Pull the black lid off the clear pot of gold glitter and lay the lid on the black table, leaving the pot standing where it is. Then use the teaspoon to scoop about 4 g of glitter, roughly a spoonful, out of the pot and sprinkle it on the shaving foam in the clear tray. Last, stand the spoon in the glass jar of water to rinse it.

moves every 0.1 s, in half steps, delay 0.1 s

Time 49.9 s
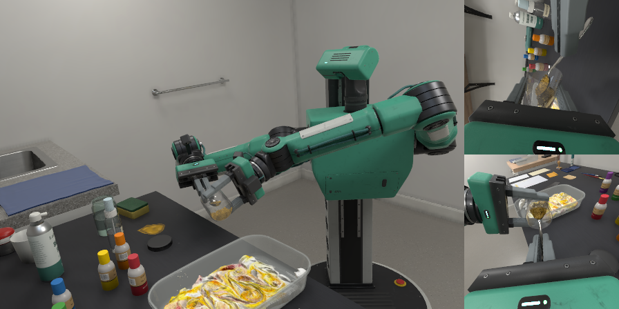C517 R476594462532540414406500465007e449617590 L479591442420538453532592520057e613546461

R490476534527498510500
R492476530528500512500
R493480522523500508500e483462483
R496486515516500506500e488472486
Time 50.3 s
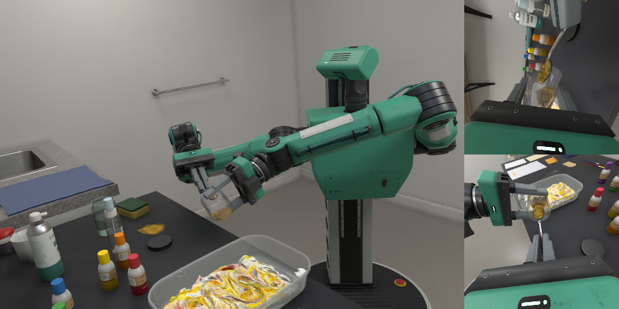C517 R473590469529557423406500465007e445611586 L479591442420538453532593520057e613546461

hold
R502496503
hold
hold
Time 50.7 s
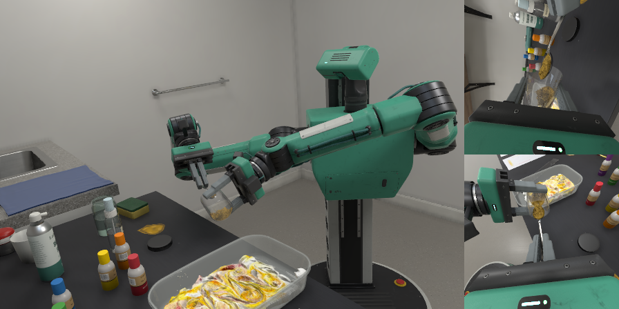C517 R472589470528562426406500465007e445609585 L479591442420538453532592520057e613546461

hold
hold
R503502498493500497500
R505508494487500495500
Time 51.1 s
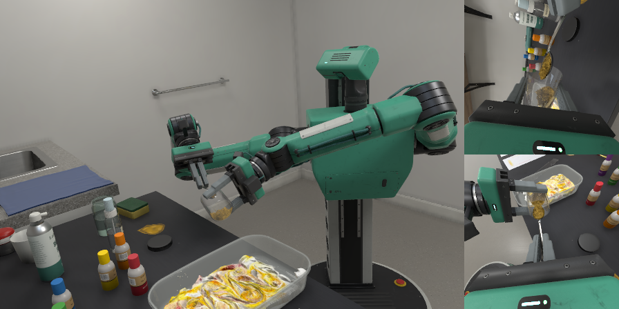C517 R472589470528561426406500465007e445610586 L479591442420538453532593520057e613546461

R506514488477500492500
R508518484470500489500
R509520481466500487500
R509520481466500487500
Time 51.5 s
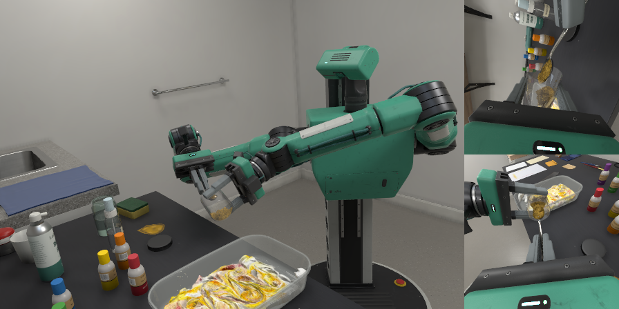C517 R474593467532545416406500465007e450619592 L479591442420538453532592520057e613546461

R509518481466500487500e531548527
R511516480466500487500e529548521
R511516480466500487500e530554511
R511516480466500487500
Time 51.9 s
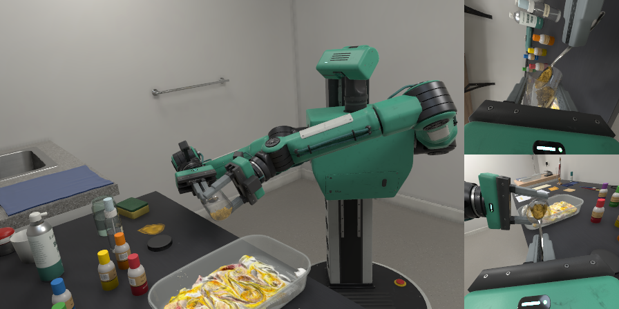C517 R476597462535519408407500464007e457630596 L479591442420538453532592520057e613546461

R508510484473500490500
R506506491483500493500
R504498499497500500500
R502490506511500505500
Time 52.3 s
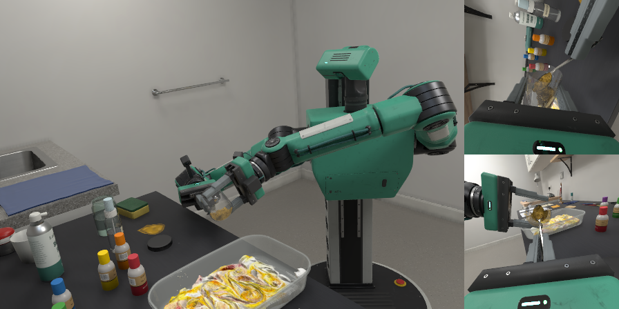C517 R477600459536501407407501464007e461638595 L479591442420538453532592520057e613546461

R500484510523500508500
R498482511531500512500
R498480514535500514500
R497480517535500514500
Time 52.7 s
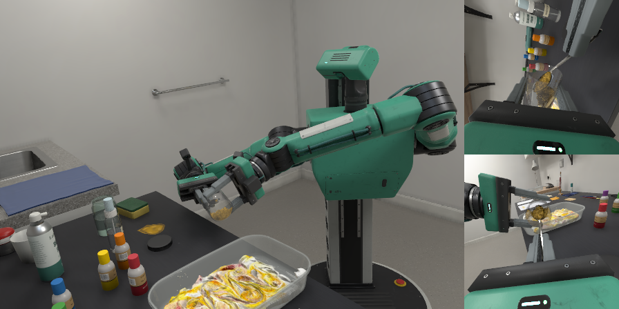C517 R476597461535521409407500464007e453625594 L479591442420538453532593520057e613546461

R497478517534500513500e468440479
R499478516534500513500
R499478516535500514500e468454459
R498480514535500514500e470464450
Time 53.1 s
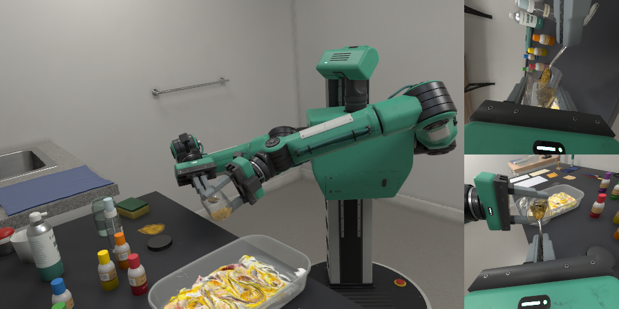C517 R475593464532547418407500464007e447613588 L479591442420538453532593520057e613546461

R498482511534500513500
R502482506534500513500
R504484499535500514500
R505486497533500516500
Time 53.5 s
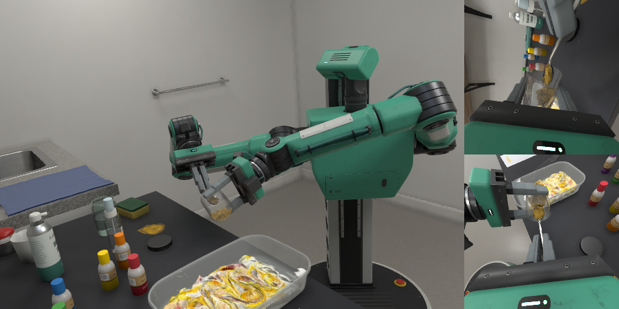C517 R474590466526569433406500465007e441601576 L479591442420538453532592520057e613546461

R507488493535500514500
R509486489534500513500
R513486481528500512500
R514488475521500509500
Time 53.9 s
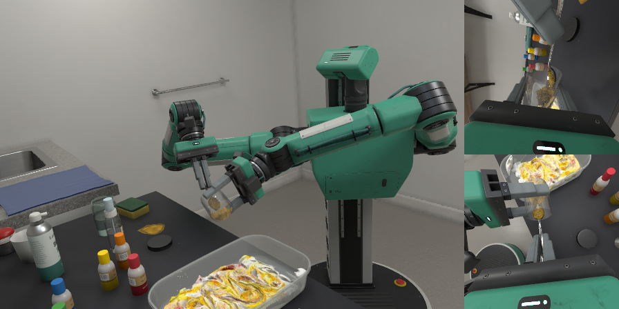C517 R475587464518586452407500465007e437587562 L479591442420538453532592520057e613546461

R511494475515500507500
R511496477
R511496480504500502500
R508496484
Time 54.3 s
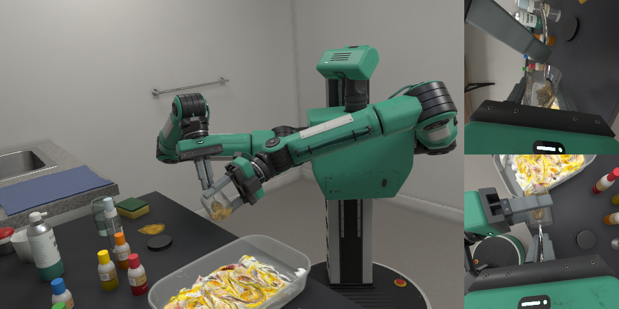C517 R477587458514591461406499465007e437580554 L479591442420538453532592520057e613546461

R507500493494500499500
R503506500487500495500
R500508507477500492500
R499512508470500489500
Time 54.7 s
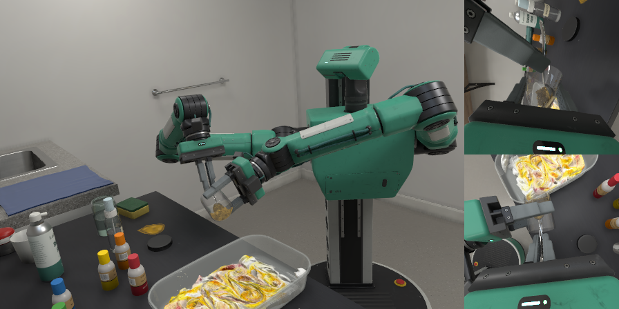C517 R478588456516588456407499465007e437583558 L479591442420538453532593520057e613546461

R499514508468500486500
R500514507468500486500
R501512504466500487500
R501512502466500487500
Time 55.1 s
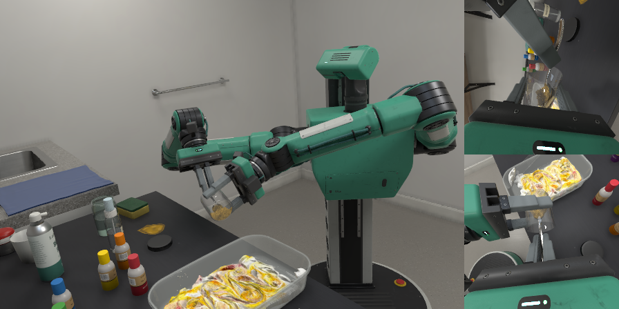C517 R477591458524574437406500465007e439597571 L479591442420538453532592520057e613546461

R501512502466500487500
R501510504466500487500
R499510506466500487500
R499508508466500487500
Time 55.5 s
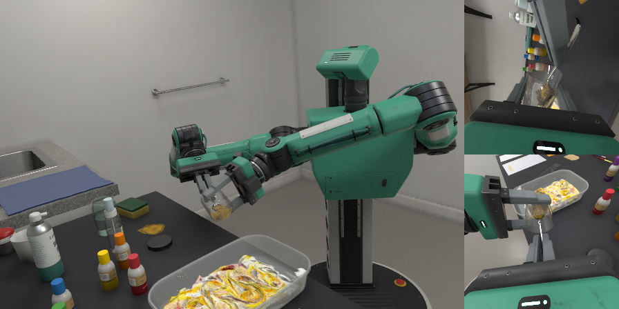C517 R477594458530553421406500465007e444610583 L479591442420538453532592520057e613546461

R496504518473500490500
R492500530484500494500
R489490537503500500500
R489482537519498506500
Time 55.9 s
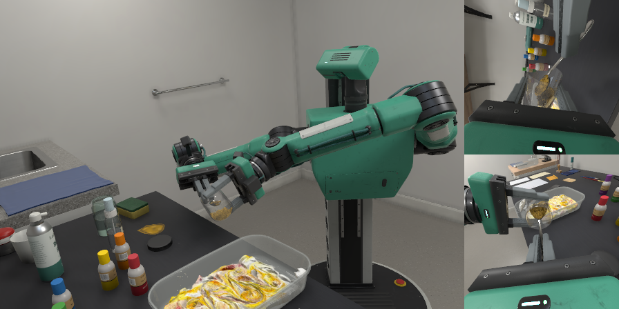C517 R476595462532538413406500465007e450620590 L479591442420538453532592520057e613546461

R490476531528498512500
R491474529531500512500
R493478525527500510500
R498484518517500507500
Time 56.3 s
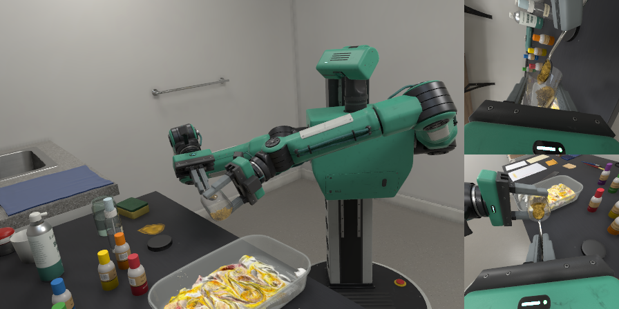C517 R473590469529556423406500465007e446612585 L479591442420538453532593520057e613546461

R500490510508500504500
hold
hold
hold
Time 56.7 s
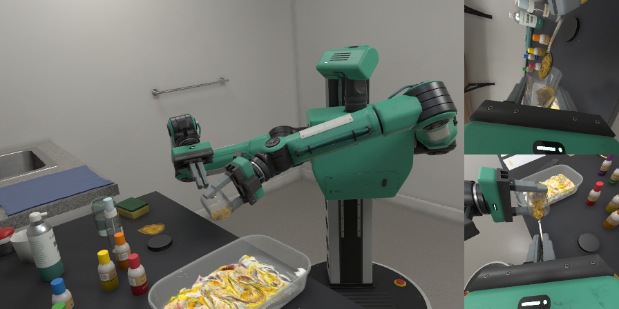C517 R472589470528561426407500464007e445611584 L479591442420538453532592520057e613546461

hold
R500496510
R495496521501500502500
R490496534
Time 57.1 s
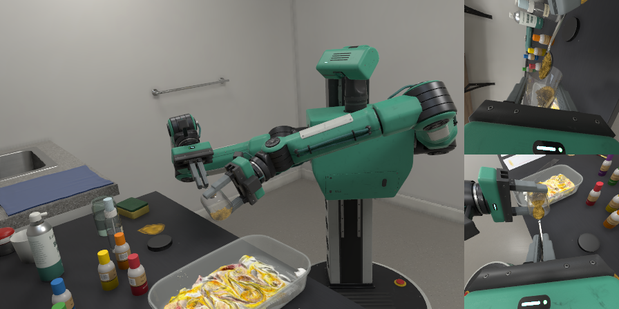C517 R472589472528561426407500464007e445612585 L479591442420538453532592520057e613546461

R487494541503500500500
R488494535
R493496525e506506513
R498498514 L500500503507498503500
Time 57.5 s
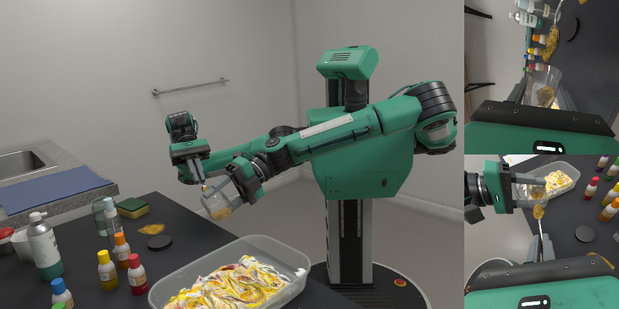C517 R469588479528563427406500465007e447616588 L479591442420538453532592520057e613546461

L497502502515498507500
L492506503523496511500
L488510504529496514500
L486512505533496516500
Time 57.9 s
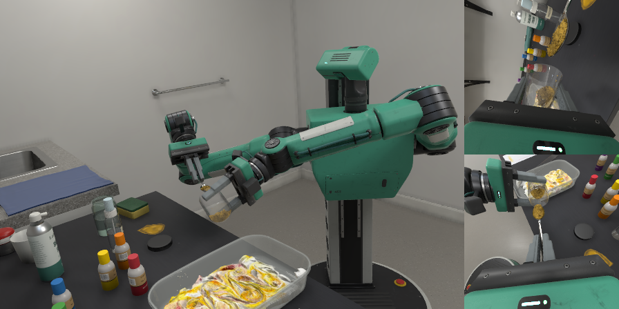C517 R469588480528563427407500465007e448616588 L478592442419539456526591533057e612551458

L486510505533496516500
L487510506533494516500e496538488
L487508506533494516500
L486510505532496517500
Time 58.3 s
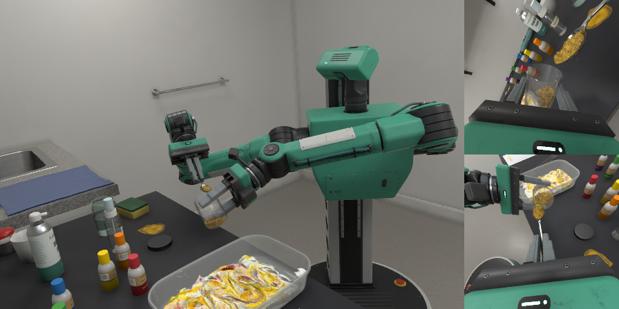C517 R469588480528563427407500465007e448615588 L474595443416540463515582556057e612560455

L488510504532496517500
L488510504533494518500
L486508505533494518500
L486508505532496517500
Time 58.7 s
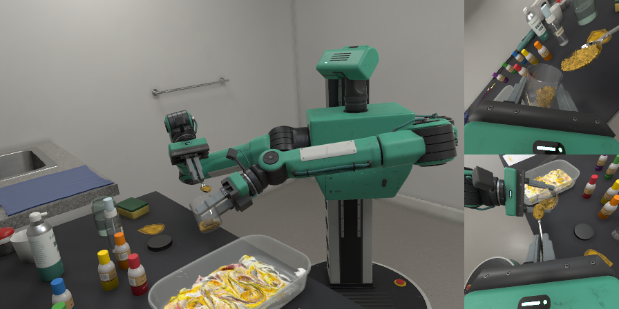C517 R469588480528563427407500465007e448616588 L471598444413538470502566575057e611571453

L488506504532496517500
L488508504531496520500e493550497
L486508505531494520500e488556501
L486508505531494520500
